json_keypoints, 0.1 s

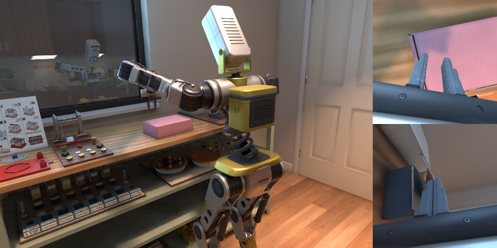R 560 -245 138, 85 -52 -3, 3 -2 100, 0. L 558 185 155, 29 -10 -95, -32 -95 0, 24. Base. Camera -798 723 453, 84 -47 -27, -50 -86 -4
{"right": {"points": [457.5, -183.4, 142.5, 559.8, -245.3, 128.5, 560.4, -245.7, 148.5]}, "left": {"points": [522.8, 197.2, 269.4, 551.0, 164.6, 155.2, 564.9, 206.4, 155.2]}, "base": [0.0, 0.0, 0.000]}

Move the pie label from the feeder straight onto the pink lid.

{"right": {"points": [432.4, -157.2, 157.5, 547.7, -189.1, 143.3, 548.3, -189.3, 163.3]}, "left": {"points": [522.8, 197.2, 268.9, 551.0, 164.7, 154.8, 564.9, 206.5, 154.8]}, "base": [-0.1, 0.0, -0.001]}
